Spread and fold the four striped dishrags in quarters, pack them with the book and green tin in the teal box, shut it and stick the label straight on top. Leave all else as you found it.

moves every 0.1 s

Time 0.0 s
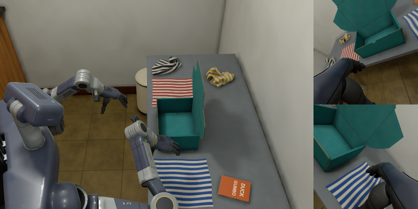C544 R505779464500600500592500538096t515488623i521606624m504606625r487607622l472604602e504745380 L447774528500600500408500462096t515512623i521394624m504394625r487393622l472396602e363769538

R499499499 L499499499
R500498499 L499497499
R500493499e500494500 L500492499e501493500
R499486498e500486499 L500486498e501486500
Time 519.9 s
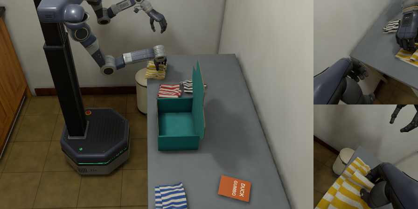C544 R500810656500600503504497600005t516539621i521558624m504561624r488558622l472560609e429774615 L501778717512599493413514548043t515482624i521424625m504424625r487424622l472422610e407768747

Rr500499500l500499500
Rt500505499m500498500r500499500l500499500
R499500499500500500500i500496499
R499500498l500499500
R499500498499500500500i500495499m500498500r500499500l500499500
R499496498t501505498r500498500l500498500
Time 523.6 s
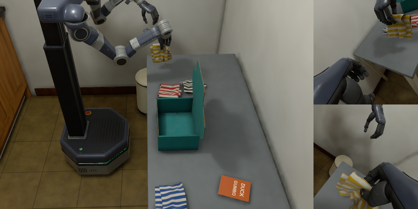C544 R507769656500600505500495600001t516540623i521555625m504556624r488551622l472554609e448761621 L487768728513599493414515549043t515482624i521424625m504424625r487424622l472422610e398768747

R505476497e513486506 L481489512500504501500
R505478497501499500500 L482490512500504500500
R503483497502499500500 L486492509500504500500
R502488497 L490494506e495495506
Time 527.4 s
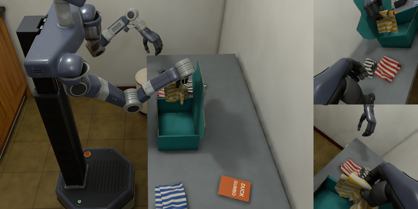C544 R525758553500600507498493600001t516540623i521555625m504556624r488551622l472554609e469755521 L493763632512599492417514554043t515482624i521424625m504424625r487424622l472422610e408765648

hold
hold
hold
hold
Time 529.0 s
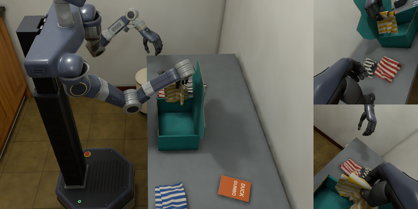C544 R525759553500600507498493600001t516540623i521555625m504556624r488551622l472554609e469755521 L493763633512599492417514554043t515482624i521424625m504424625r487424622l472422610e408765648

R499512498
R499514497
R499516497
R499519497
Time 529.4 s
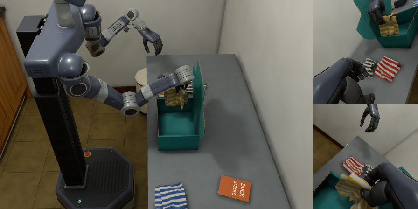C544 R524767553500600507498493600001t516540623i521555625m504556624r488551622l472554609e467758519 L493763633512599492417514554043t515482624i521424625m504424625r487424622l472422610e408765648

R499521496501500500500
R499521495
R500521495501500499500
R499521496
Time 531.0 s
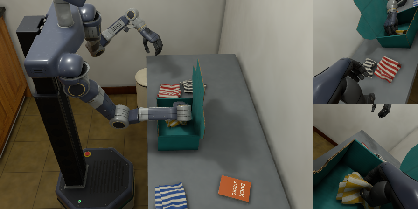C544 R525802539499598520497480598001t516540623i521555625m504556624r488551622l472554609e456769509 L493763633512599492417514554043t515482624i521424625m504424625r487424622l472422610e408765648

R500512485503500500500
R499509486502501500500
R499507488502501500500
R499505490
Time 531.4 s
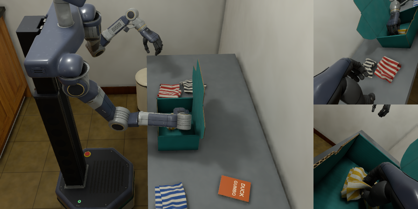C544 R525806534500597524498476597001t516540623i521555625m504556624r488551622l472554609e455770507 L493763633512599492417514554043t515482624i521424625m504424625r487424622l472422610e408765648

R499503493501500500500
R500501496
hold
hold
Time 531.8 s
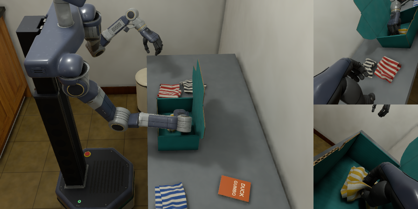C544 R525806533500597524498476597001t516540623i521555625m504556624r488551622l472554609e455770506 L493763633512599492417514554043t515482624i521424625m504424625r487424622l472422610e408765648

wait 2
Rt501508498i499494498r500501500l500501500
Rt500502499i500499499m500501500r499505500l500505500
Rt499494501i500505500m500504501r500508500l500507500
Rt499492501i500506500m500505501r500508500l500506500
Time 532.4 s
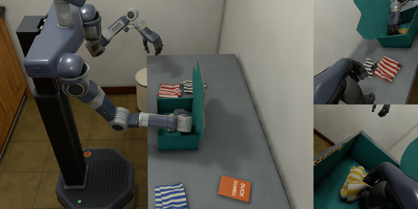C544 R525806533500597524498476597006t515537623i521558625m504559625r488557622l472559609e455770506 L493763633512599492417514554043t515482624i521424625m504424625r487424622l472422610e408765648

Rt499492502i500506501m500504501r500507500l500507500
hold
Rt500492500i500508500m500508500r500509500l500509500
Rt501492500i500508500m500508500r500508500l500509500
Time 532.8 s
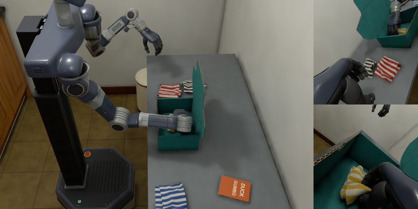C544 R525806533500597524498476597022t514528624i521566625m504566625r488566622l472568609e455770506 L493763633512599492417514554043t515482624i521424625m504424625r487424622l472422610e408765648

hold
Rr500503500l500503500
Rt500499500
hold
Rt500498500i500501500m500502500r500502500l500501500
hold
Ri500501500r500501500l500501500
hold
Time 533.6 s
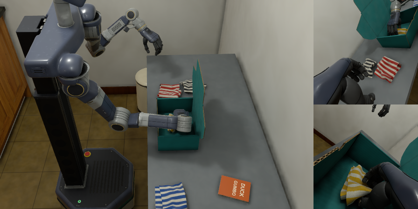C544 R525806533500597524498476597034t515522624i521571626m504571626r488572622l472573609e455770506 L493763633512599492417514554043t515482624i521424625m504424625r487424622l472422610e408765648

R499499498
R499498495499499500500
R499497490497499500500
R499496487496500500500
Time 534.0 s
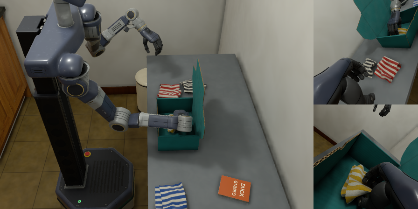C544 R525806530499598521497479598034t515522624i521571626m504572626r488572622l472574609e456770506 L493763633512599492417514554043t515482624i521424625m504424625r487424622l472422610e408765648

R500494483494500500500
R500491479491500500500
R499488481491500500500e505497500
R499485489494500500500
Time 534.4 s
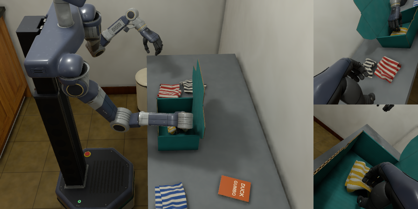C544 R525801522499600510498490599034t515522624i521571626m504572626r488572622l472574609e458769505 L493763632512599492417514554043t515482624i521424625m504424625r487424622l472422610e408765648

R499481496496500500500
R498476501
R498474503i500501500l500501500
R498475503
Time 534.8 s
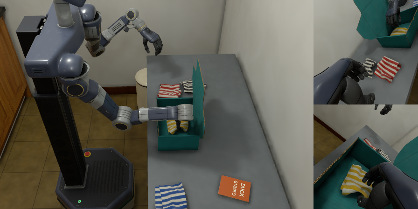C544 R525791522500600507498493600035t515522624i521572626m504572626r488572622l472574609e460767505 L493763633512599492417514554043t515482624i521424625m504424625r487424622l472422610e408765648

R497477504t500499500m500501500r500501500l500501500
R496478506
R496478508500500500500t500499500i500501500m500501500r500502500l500501500
R497477509t500499500m500501500r500501500e505496499
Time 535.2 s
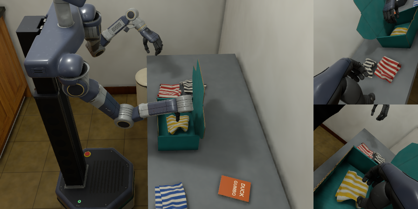C544 R524781526500600507498493600036t515521624i521573626m504573626r487574622l472575609e462766507 L493763633512599492417514554043t515482624i521424625m504424625r487424622l472422610e408765648

R496478510t500499500i500501500m500501500r500501500l500502500e505497492
R495480511t500499500i500501500e505498490
R495480513t500498500i500501500m500501500r500501500e505497492
R495480514e505496494
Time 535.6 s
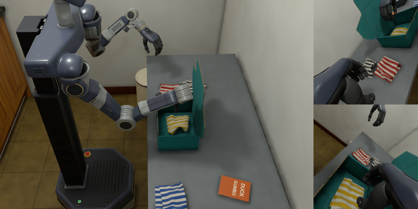C544 R522772531500600507498493600039t515520624i521574626m504574626r487574622l472576609e464765504 L493763633512599492417514554043t515482624i521424625m504424625r487424622l472422610e408765648

R495482513i500501500m500501500r500501500l500501500e505496497
R495486512e505497500
R496489510e504497501
R497491507e503497501
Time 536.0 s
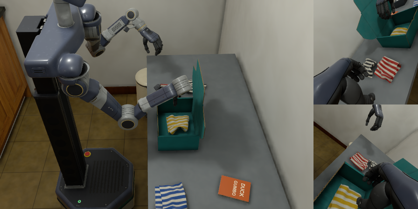C544 R521766537500600507498493600040t515519624i521575626m504574626r487575622l472577609e466763503 L493763633512599492417514554043t515482624i521424625m504424625r487424622l472422610e408765648

R498494504
hold
hold
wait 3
R499500498
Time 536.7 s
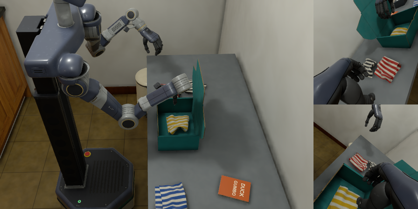C544 R521765537500600507498493600040t515519624i521575626m504574626r487575622l472577609e466763503 L493763633512599492417514554043t515482624i521424625m504424625r487424622l472422610e408765648

hold
hold
hold
R495499501501501500500t500499500i500501500m500501500r500501500l500501500 L501501498500502500500
R490499504502503500500m500502500e492507496 L503503496501504500500r500499500
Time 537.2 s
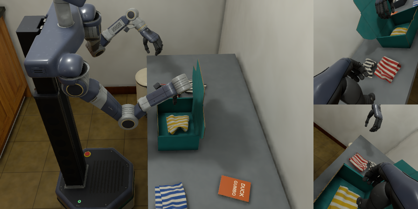C544 R520765538499600508498492600041t515519624i521575626m504575626r487575622l472577609e465763503 L493763632512599492418514555043t515482624i521424625m504424625r487424622l472422610e408765648

R487500506503505499500t500499500r500501500e488510492 L504505495501507501500
R483500508504506499500t500498500i500502500r500502500l500502500e484513492 L505507494501508501500t500501500i500499500m500499500l500499499
R479500511506508500500 L507509493501510501500
R476500513507510500500t500498500i500502500m500502500r500502500l500502500 L509510492501512501500
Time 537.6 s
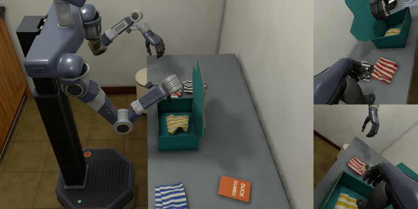C544 R513765542501599514508486599044t515517624i521577626m504576626r487577622l472579609e458769501 L496767630509599492425512565044t515482624i521424625m504424625r487423622l472422609e412764651

R473500514508511499500 L511512491502514501500l500499500
R472500516509512498500t500498500i500502500m500502500r500502500l500502500 L512513490502514501500t500501500i500499500m500499500r500499500
R472500516509512498500 L512513489502514501500
R472500516509512498500t501497500i500502500m500502500r500502500l500502500 L512513488502514501500t500501500r500499500l500499500
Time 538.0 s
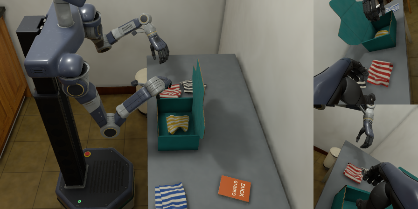C544 R501765550507596525525474593048t514515624i521579626m504579626r487579622l472581609e442777502 L501773626505600493441509580046t515483624i521423625m504423625r487423622l472421609e419761654

R473500516509512498500r500502500 L513513488501514501500r500499500
R474501516508511497500t500497500i500503500m500503500r500503500l501503500 L513513488501514501500
R475503516508511496500 L513513488501513500500
R476505515509512496500t500497500i500503500m500503500r500503500l500503500 L513512488501512500500
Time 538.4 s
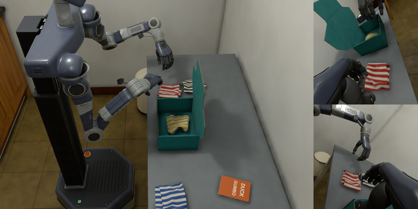C544 R491766558518592535539461583054t515512624i521581626m503581626r487582622l473585609e421781499 L507779621502600494459507591046t515484624i521423625m504423625r487422622l472420609e428758655

R476509514509512496500i500502500 L514511487501512500500e522491502
R477512514509512495500t500497500i500503500m501503500r500503500l500503500 L515511486501513500500e524489502
R478516514508512494500t500497500 L515511485501513500500
R479519514508512493500t500496500i500504500m500504500r500503500l500502500 L515511485501512499500
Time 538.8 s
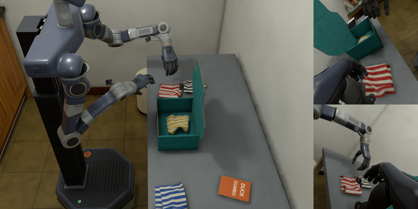C544 R481771565531585542550448569060t515509624i521584626m504584626r487585622l472588609e396777488 L514784615500600495478505597046t515484624i521423625m504423625r487422622l472420609e439754655

R479521514508512493500r500503500l500501500 L514511486501511499500
R480523514508512493500t500496500i500504500m500504500r500504500l500503499 L513511487501511500500
R481525514508512492500l500502499 L512511488501510500500
R482525515507512492500t500497500i500503500m500503500r500503500l500503499 L511512489501509500500
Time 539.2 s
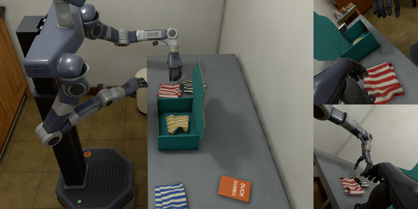C544 R473782571548576544556435552069t515505624i521589626m504589626r487589622l472590609e376767485 L520790609500600496495504600046t515484624i521423625m504423625r487422622l472420609e449751652

R483525517507511492500 L510514490500508499500
R485523517506510492500 L508513492500506499500
R491513510504506495500e488490520 L504508495500503500500
R497503502e500500502
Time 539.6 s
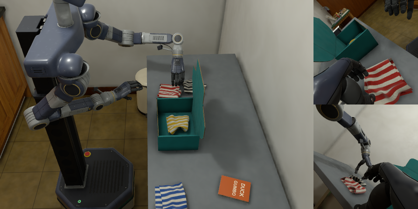C544 R468791578561567542555426539072t515504624i521590626m504590626r487591622l472593608e364759498 L524795606499600496504504600046t515484624i521423625m504423625r487422622l472420609e455750648

R499500499500501499500t500498500i500501500m500501500r500501500l500501500e504504495
R496510504502504497500e501501506 L500505497501502499500
R491522511504508495500e499498520 L502513495501504500500
R491518510503507496500e502501514 L502512496500503500500
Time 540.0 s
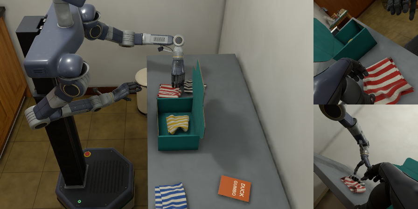C544 R466795581566563540554423533074t515502624i521591626m504591626r487592622l472592608e365759501 L525798605499600497507503600046t515484624i521423625m504423625r487422622l472420609e456750647

R496507504e506506499
Re508508490
Re508508488
R498504501501502498500i500501500m500501500r500501500l500502499 L500502498
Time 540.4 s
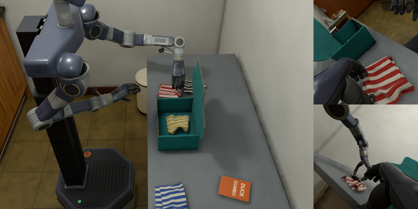C544 R465797582568562539554422531074t515502624i521591626m504591626r487592622l472592608e367762499 L525800605500600497508503600046t515484624i521423625m504423625r487422622l472420609e457750647

R494517508502505496500e510508508 L501510498500502500500
R492525512503507495500t500499500i499502500m500502500r500502500l500503499e514511514 L501515497
R493524512502507495500e518513514 L501515497500502500500
R495519509502506496500t500499500e518512511 L501512498
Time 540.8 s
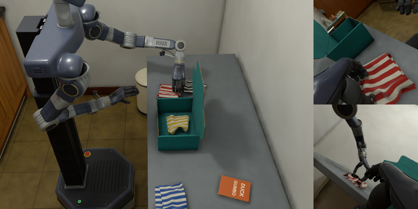C544 R463806586576556534551417523077t515501624i521593626m504593626r487593622l473594608e373766503 L526805604499600497511503599046t515484624i521423625m504423625r487422622l472420609e458751644

R496514506502505497500e515509509 L500509498
R497510503501503498500e510506506 L499505498
hold
L499500499
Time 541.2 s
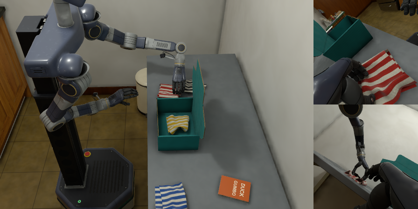C544 R463811588579553531549415519078t515501624i521593626m504593626r487594622l472595607e378769506 L526808604500600497511503599046t515484624i521423625m504423625r487422622l472420609e459752643

hold
hold
hold
L498500499500501500500
L497501499
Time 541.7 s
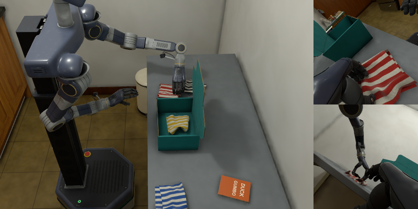C544 R462810588579553531549415519078t515501624i521593626m504593626r487594622l472595607e378769506 L526808604500600497512503599046t515484624i521423625m504423625r487422622l472420609e459752643

L496501499
L494500499
L492500499
L490500499500499500500
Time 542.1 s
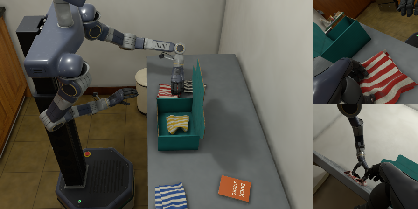C544 R462810588579553531549415519078t515501624i521593626m504593626r487594622l472595607e378769506 L524809604499600496512504599046t515484624i521423625m504423625r487422622l472420609e457753644

L488500499500498500500
L488500499500497500500
L488500500500496500500
L487501500500496500500
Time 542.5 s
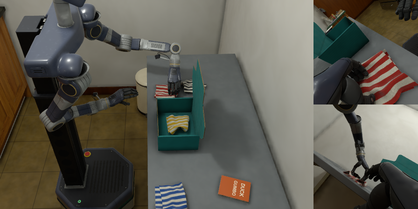C544 R462810588579553531549415519078t515501624i521593626m504593626r487594622l472595607e378769506 L519809604500600496508504600046t515484624i521423625m504423625r487422622l472420609e450756646

L486501500500495500500
L485500500500494500500t501501500
L485501500500494500500t501501501
L485501501500493500500
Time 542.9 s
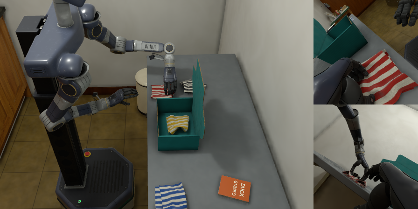C544 R462810588579553531549415519078t515501624i521593626m504593626r487594622l472595607e378769506 L513809604501600496499504600047t514484624i521423625m504423625r487422622l472420609e442761646

L484501501500492501500t502501501
L483501501500491501500
L483501502500489500500t503501500
L482501502500488500500
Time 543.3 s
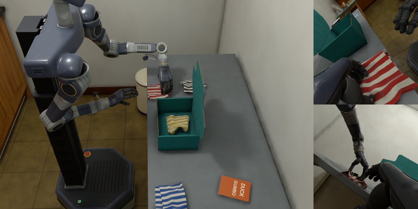C544 R463811588579553531549415519078t515501624i521593626m504593626r487594622l472595607e378769506 L506809605501600497485503599047t514484625i521423625m504423625r487422622l472420609e431766645

L482501502500489501500t503501500
L484501502500490501500t503501500
L487501502500491501500
L490501501500493500500
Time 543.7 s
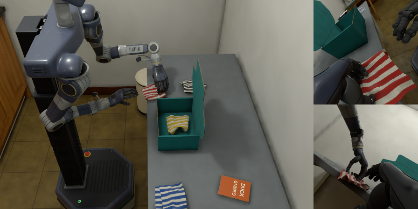C544 R462810588579553531549415519078t515501624i521593626m504593626r487594622l472595607e378769506 L500809607501600497470503595047t515484624i521423625m504423625r487422622l472420609e420771639

L493501501500496500500
L496501500
hold
hold
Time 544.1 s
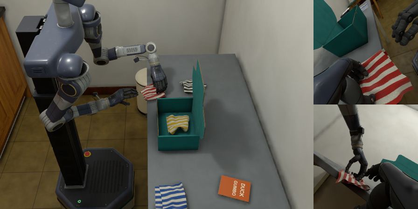C544 R462810588579553531549415519078t515501624i521593626m504593626r487594622l472595607e378769506 L498809607502600497466503594047t516484624i521423625m504423625r487422622l472420609e417772637

R501500501i500499500 L498501500
R502500502t500504501i501500500m500499500r500499500l500499500
R504501503t500501500i500499500 L497501499
R506501504t500503500i500501500r500497500l500498501 L496501499
